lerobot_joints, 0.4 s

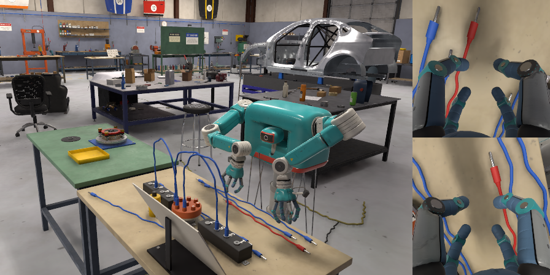R joints 76 5 -68 79 66 -108 -29, 400 23 112, 5 -25 -97, -38 89 -25, 48, tips 0 -30 123, 30 0 123, 0 31 123, -31 0 123. L joints 102 70 -125 118 79 -61 -50, 410 377 109, 10 27 -96, 45 84 29, 48, tips 0 30 123, 30 0 123, 0 -31 123, -31 0 123. Torso joints 488. Base. Camera 1433 1184 803, -58 -76 -28, -80 60 2
{"right_j1.pos": 75.9, "right_j2.pos": 5.0, "right_j3.pos": -67.9, "right_j4.pos": 78.8, "right_j5.pos": 66.5, "right_j6.pos": -107.8, "right_j7.pos": -28.9, "right_grip.pos": 38, "right_thumb_x.pos": 0.0, "right_thumb_y.pos": -30.2, "right_thumb_z.pos": 122.9, "right_index_x.pos": 29.9, "right_index_y.pos": 0.0, "right_index_z.pos": 122.9, "right_middle_x.pos": 0.0, "right_middle_y.pos": 30.8, "right_middle_z.pos": 123.3, "right_ring_x.pos": -30.7, "right_ring_y.pos": 0.0, "right_ring_z.pos": 123.4, "left_j1.pos": 102.1, "left_j2.pos": 70.2, "left_j3.pos": -124.7, "left_j4.pos": 117.8, "left_j5.pos": 78.6, "left_j6.pos": -60.8, "left_j7.pos": -50.1, "left_grip.pos": 38, "left_thumb_x.pos": 0.0, "left_thumb_y.pos": 30.3, "left_thumb_z.pos": 123.1, "left_index_x.pos": 30.1, "left_index_y.pos": 0.0, "left_index_z.pos": 123.0, "left_middle_x.pos": 0.0, "left_middle_y.pos": -30.7, "left_middle_z.pos": 123.2, "left_ring_x.pos": -30.6, "left_ring_y.pos": 0.0, "left_ring_z.pos": 122.9, "t1.pos": 488.0, "forward.pos": 0.0, "left.pos": 0.0, "turn_left.pos": 0.0}

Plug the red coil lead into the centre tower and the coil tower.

{"right_j1.pos": 81.7, "right_j2.pos": -4.5, "right_j3.pos": -79.4, "right_j4.pos": 65.4, "right_j5.pos": 76.6, "right_j6.pos": -108.3, "right_j7.pos": -40.7, "right_grip.pos": 37, "right_thumb_x.pos": 0.0, "right_thumb_y.pos": -30.2, "right_thumb_z.pos": 122.9, "right_index_x.pos": 29.4, "right_index_y.pos": 0.0, "right_index_z.pos": 122.5, "right_middle_x.pos": 0.0, "right_middle_y.pos": 30.7, "right_middle_z.pos": 123.4, "right_ring_x.pos": -31.1, "right_ring_y.pos": 0.0, "right_ring_z.pos": 123.5, "left_j1.pos": 96.6, "left_j2.pos": 67.0, "left_j3.pos": -124.6, "left_j4.pos": 117.2, "left_j5.pos": 73.3, "left_j6.pos": -70.2, "left_j7.pos": -60.0, "left_grip.pos": 38, "left_thumb_x.pos": 0.0, "left_thumb_y.pos": 30.1, "left_thumb_z.pos": 123.5, "left_index_x.pos": 30.0, "left_index_y.pos": 0.0, "left_index_z.pos": 123.4, "left_middle_x.pos": 0.0, "left_middle_y.pos": -30.8, "left_middle_z.pos": 123.4, "left_ring_x.pos": -31.1, "left_ring_y.pos": 0.0, "left_ring_z.pos": 123.3, "t1.pos": 487.6, "forward.pos": 0.0, "left.pos": 0.0, "turn_left.pos": 0.0}
